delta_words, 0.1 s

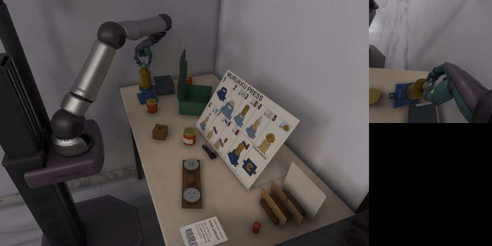R -206 525 1232, 1 100 0, -97 1 22, 27, tips 15 23 124, 24 66 125, 6 65 125, -10 40 66, -22 39 60. Base. Camera 731, 0 59 81, 100 -1 0

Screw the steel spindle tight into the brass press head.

R down 1 ccw 1 close 19t502521495i498493498m500493497r500500498l501500497 B500500500
